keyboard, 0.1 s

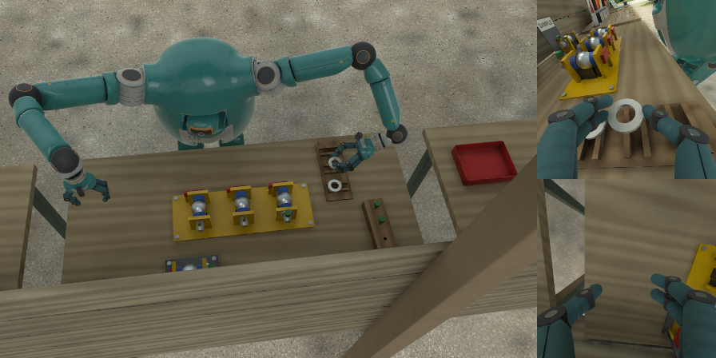R -533 1354 681, -1 100 0, 95 0 30, 66, tips 0 -42 146, 12 41 147, -12 41 147. L 282 1480 912, -86 48 -19, -8 23 97, 42, tips 0 30 145, 12 -26 146, -12 -32 146. Base. Camera 1558, 2 87 49, 100 -2 0

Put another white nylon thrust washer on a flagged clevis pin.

R> x1 L> a9 r11 s7 k7 e5 l2 x15
